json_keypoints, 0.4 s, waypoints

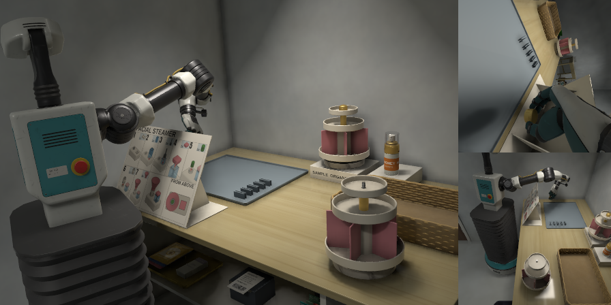R 313 -496 938, -3 52 -85, -96 -24 -11, 23, tips 15 28 124, 23 67 125, 7 66 125, -9 40 59, -20 38 57. Base. Camera -1234 106 1399, 86 -43 -28, -47 -88 -9
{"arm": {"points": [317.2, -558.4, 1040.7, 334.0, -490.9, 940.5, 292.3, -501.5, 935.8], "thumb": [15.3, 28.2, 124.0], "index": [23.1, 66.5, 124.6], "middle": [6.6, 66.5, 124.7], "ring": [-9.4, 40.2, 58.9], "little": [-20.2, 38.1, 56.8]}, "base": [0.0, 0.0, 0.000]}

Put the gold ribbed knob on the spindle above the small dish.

{"arm": {"points": [333.4, -559.1, 1176.3, 332.9, -493.7, 1074.7, 307.8, -506.0, 1070.8], "thumb": [16.2, 38.2, 121.7], "index": [22.5, 62.1, 123.6], "middle": [6.4, 61.1, 122.7], "ring": [-9.5, 40.3, 58.2], "little": [-19.5, 38.1, 57.2]}, "base": [0.1, 0.1, 0.000]}
